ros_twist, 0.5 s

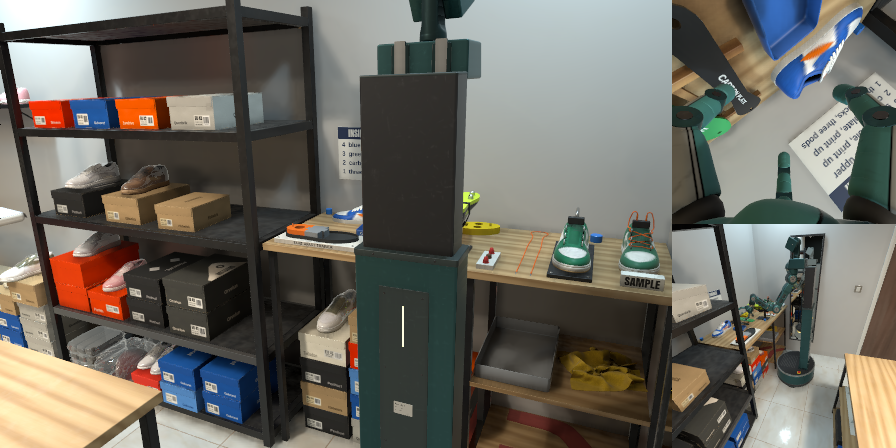R 561 278 116, 75 38 -54, 38 43 82, 124, tips 0 -70 153, 61 35 152, -61 35 153. Base. Camera -1168 -340 559, 86 43 -27, 44 -90 -3

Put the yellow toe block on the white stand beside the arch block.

twist: {linear: {x: 0.099, y: 0.049, z: -0.002}, angular: {x: -0.80, y: -0.23, z: 0.80}}
gripper: {position: 0.124}
thumb: {thumb_x: 0.000, thumb_y: 0.000, thumb_z: 0.000}
index: {index_x: 0.000, index_y: 0.000, index_z: 0.000}
middle: {middle_x: 0.000, middle_y: 0.000, middle_z: 0.000}
cmd_vel: {linear: {x: 0.000, y: 0.000}, angular: {z: 0.000}}
